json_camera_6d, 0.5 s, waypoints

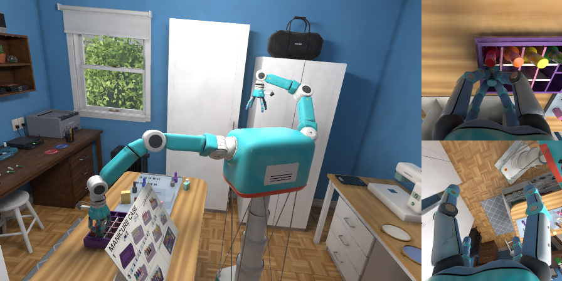R 305 -216 1619, -8 94 32, -93 5 -37, 126, tips 0 -73 123, 72 0 123, 0 72 123, -72 0 123. L -477 385 1050, -8 94 32, -65 -30 70, 12, tips 0 13 123, 13 0 124, 0 -13 123, -12 0 124. Base. Camera 824, 8 -94 -33
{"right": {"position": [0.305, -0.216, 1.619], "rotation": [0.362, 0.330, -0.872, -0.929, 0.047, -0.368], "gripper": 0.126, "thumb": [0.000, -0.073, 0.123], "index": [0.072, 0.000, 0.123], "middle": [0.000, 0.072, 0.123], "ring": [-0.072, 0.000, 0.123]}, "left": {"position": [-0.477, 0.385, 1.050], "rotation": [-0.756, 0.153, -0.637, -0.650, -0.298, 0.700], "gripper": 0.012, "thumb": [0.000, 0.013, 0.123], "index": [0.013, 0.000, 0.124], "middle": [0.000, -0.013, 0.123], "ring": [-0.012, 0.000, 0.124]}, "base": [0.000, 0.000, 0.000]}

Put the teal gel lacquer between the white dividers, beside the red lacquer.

{"right": {"position": [0.305, -0.216, 1.619], "rotation": [0.362, 0.329, -0.872, -0.929, 0.047, -0.368], "gripper": 0.126, "thumb": [0.000, -0.073, 0.123], "index": [0.072, 0.000, 0.123], "middle": [0.000, 0.072, 0.123], "ring": [-0.072, 0.000, 0.123]}, "left": {"position": [-0.474, 0.363, 1.047], "rotation": [-0.756, 0.152, -0.637, -0.649, -0.298, 0.700], "gripper": 0.028, "thumb": [0.000, 0.020, 0.123], "index": [0.021, 0.000, 0.123], "middle": [0.000, -0.021, 0.123], "ring": [-0.021, 0.000, 0.123]}, "base": [0.000, 0.000, 0.000]}
